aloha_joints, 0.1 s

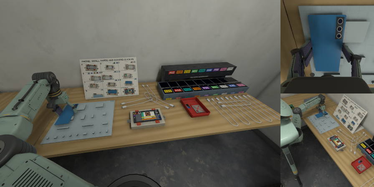R joints -70 95 86 63 -93 -96 7, 736 400 25, 0 0 -100, -1 -100 0, 83. Torso joints 596. Base. Camera 241 -12 518, 78 -11 -62, -14 -99 0
[-1.214, 1.660, 1.493, 1.091, -1.615, -1.677, 0.126, 0.69, 0.596, 0.000, 0.000, 0.000]

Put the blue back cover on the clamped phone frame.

[-1.214, 1.660, 1.493, 1.091, -1.615, -1.677, 0.126, 0.60, 0.596, 0.000, 0.000, 0.000]
